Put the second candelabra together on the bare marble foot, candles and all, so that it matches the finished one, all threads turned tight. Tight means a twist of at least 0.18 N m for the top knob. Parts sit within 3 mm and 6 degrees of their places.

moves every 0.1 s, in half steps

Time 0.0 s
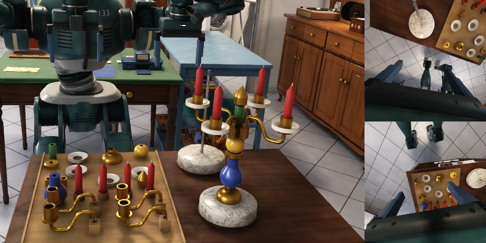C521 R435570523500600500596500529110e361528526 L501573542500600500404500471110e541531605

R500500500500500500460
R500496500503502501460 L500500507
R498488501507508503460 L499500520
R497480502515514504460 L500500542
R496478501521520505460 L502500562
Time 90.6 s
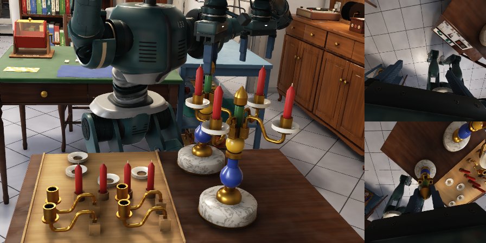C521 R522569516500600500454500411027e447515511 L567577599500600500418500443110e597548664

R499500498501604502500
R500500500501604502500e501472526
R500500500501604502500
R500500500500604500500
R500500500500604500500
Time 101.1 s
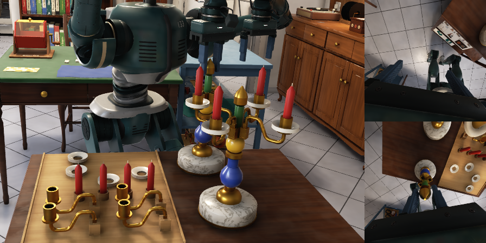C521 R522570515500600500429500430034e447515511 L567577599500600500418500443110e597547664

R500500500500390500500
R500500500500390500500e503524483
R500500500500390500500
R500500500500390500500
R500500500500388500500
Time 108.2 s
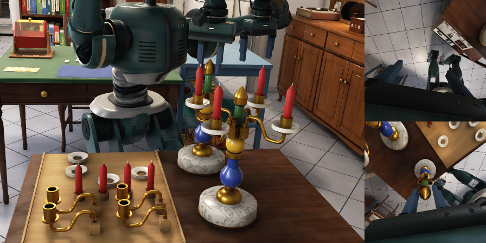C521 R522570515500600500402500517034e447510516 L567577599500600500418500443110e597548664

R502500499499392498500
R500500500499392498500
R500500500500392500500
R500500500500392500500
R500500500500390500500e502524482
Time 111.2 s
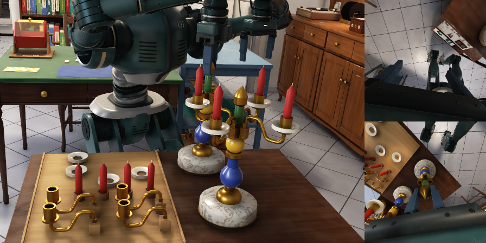C521 R522570516500600500539500592027e451534501 L567577599500600500418500443110e597548664

hold
hold
R499500496500536500500
R498500497500574500500
R498500497500596500500
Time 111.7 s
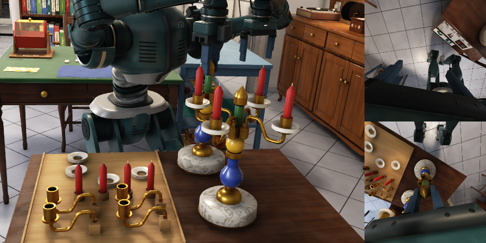C521 R522570516500600500568500574027e451533501 L567577599500600500418500443110e597548664

R498500497500606500500e491478508
R498500497500610500500
R498500497501612502500
R498500497501610502500
R498500497500610500500e492474510
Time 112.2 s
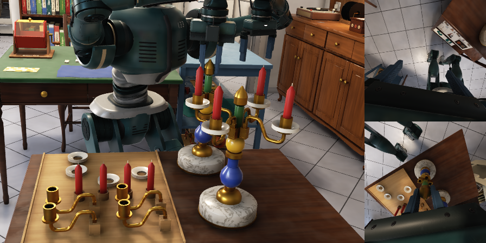C521 R522570516500600500598500482027e449528503 L567577599500600500418500443110e597548664

R499500498500610500500
R499500498500612500500
R499500498500610500500e496476515
R499500498501610502500
R499500498501608502500
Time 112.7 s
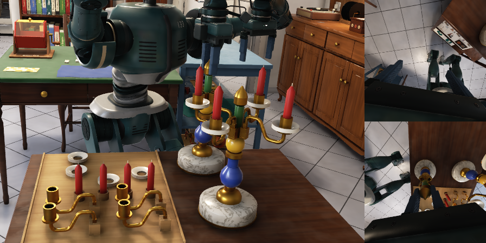C521 R522570516500600500535500407027e448521507 L567577599500600500418500443110e597548664

R499500498501608502500e495472518
R499500498501608502500
R499500498500610500500
R499500498500610500500e499474523
R499500498501608502500
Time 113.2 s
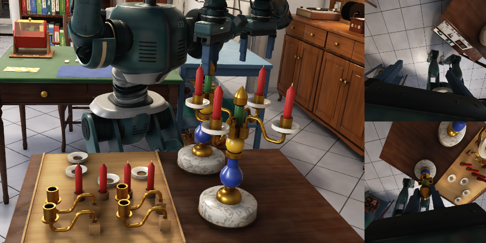C521 R522570516500600500439500420027e447514512 L567577599500600500418500443110e597548664

R499500498501608502500
R499500498500608500500e500470529
R499502498500610500500
R499502498500608500500
R499502498500600500500
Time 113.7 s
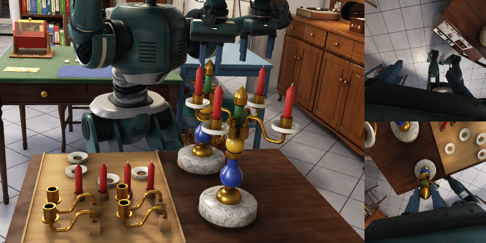C521 R522570516500600500400500507027e447507519 L567577599500600500418500443110e597548664

R499502498500586500500
R499502498500554500500
hold
hold
hold
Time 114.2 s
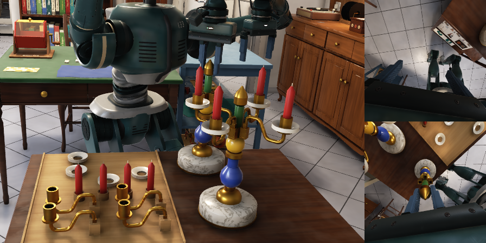C521 R522570516501600500407500538027e448505522 L567577599500600500418500443110e597548664

R499502498500524500500e502500499
R499502498501548502500
R500502500501556502500e501498502
R500500500500550500500e500504493
R500500500500532500500
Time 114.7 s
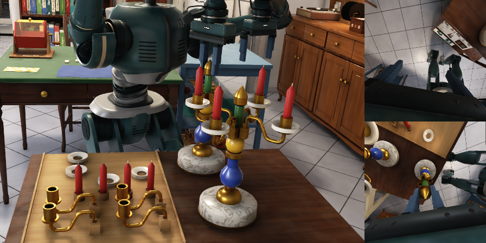C521 R522570515500600500428500569027e448504522 L567577599500600500418500443110e597547664

R500500500500514500500
hold
hold
R501500502500502500514
hold
